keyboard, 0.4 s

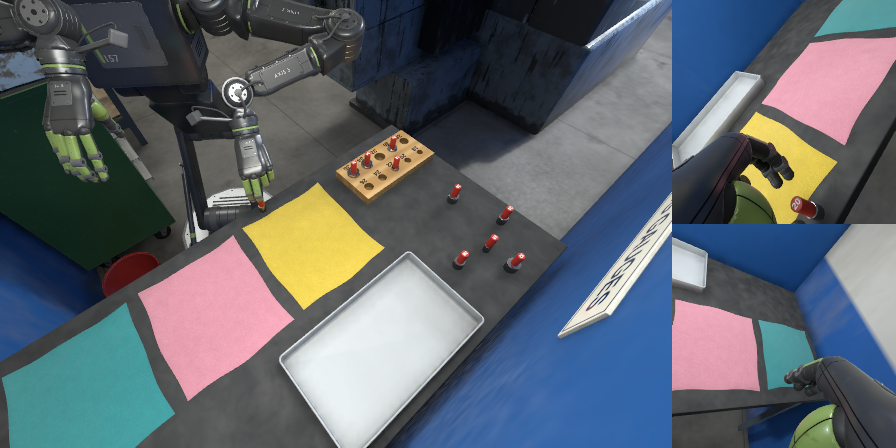R -445 432 462, 0 100 0, 7 0 -100, 96, tips 15 -12 123, 21 106 124, 4 106 125, -13 107 122, -28 104 102. L -212 616 524, -1 100 -1, -26 1 97, 39, tips 15 -19 124, 24 -74 125, 6 -74 125, -10 -40 66, -21 -39 60. Base. Camera 705, -1 83 56, 100 1 0

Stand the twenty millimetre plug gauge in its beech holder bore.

L> f6 x1
